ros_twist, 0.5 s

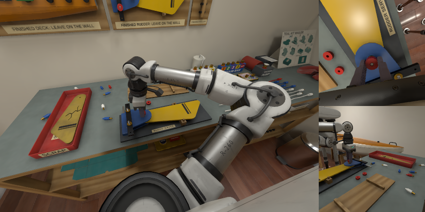R 608 -46 79, 0 0 -100, -97 23 0, 27. Base. Camera 248 -23 474, 68 -20 -71, -29 -96 0

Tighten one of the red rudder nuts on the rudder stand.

twist: {linear: {x: 0.000, y: 0.000, z: -0.001}, angular: {x: 0.00, y: 0.00, z: -2.11}}
gripper: {position: 0.000}
cmd_vel: {linear: {x: 0.000, y: 0.000}, angular: {z: 0.000}}
